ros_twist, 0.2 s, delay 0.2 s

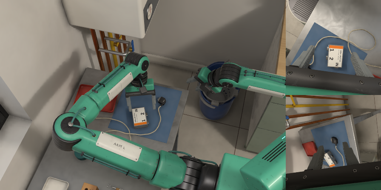R 512 324 1045, 16 62 -77, -10 -77 -64, 44. L 352 501 1042, -34 -15 -93, -36 93 -2, 86. Camera -290 225 2238, 49 20 -85, 30 -95 -6

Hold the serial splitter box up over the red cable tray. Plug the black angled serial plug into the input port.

right_twist: {linear: {x: -0.024, y: 0.081, z: -0.039}, angular: {x: 0.04, y: -0.82, z: 0.78}}
right_gripper: {position: 0.044}
left_twist: {linear: {x: -0.038, y: 0.000, z: -0.061}, angular: {x: 0.01, y: 0.12, z: 0.11}}
left_gripper: {position: 0.086}
